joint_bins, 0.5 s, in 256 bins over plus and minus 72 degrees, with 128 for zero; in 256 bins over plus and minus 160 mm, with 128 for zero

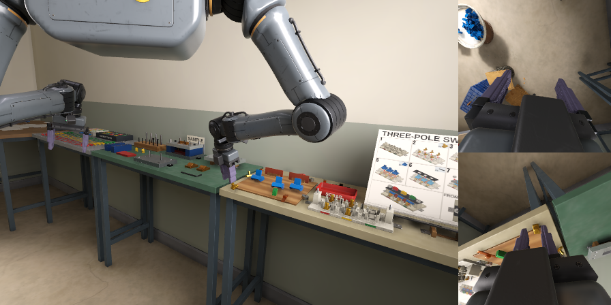R joints -20 35 -31 121 6 -81 -91, 302 -248 51, 25 -19 -95, 77 63 8, 28. L joints -23 15 3 129 14 -100 12, 314 358 140, 10 20 -97, 38 -91 -15, 94. Torso joints 572. Base. Camera -573 -210 334, 98 -4 -21, -3 -100 5

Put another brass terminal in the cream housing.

128 125 131 123 126 132 126 75 128 128 128 128 128 128 128 255 128 128 128 128
